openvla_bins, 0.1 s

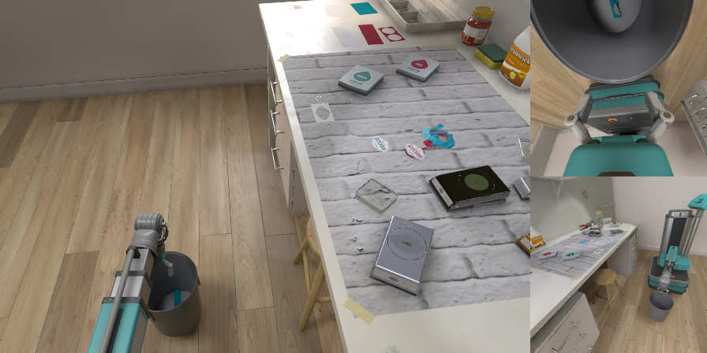R -344 316 1226, 0 89 46, 100 2 -5, 70. Camera 1447, -2 -70 -72

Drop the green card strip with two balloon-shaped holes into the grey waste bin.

128 122 122 127 128 128 254
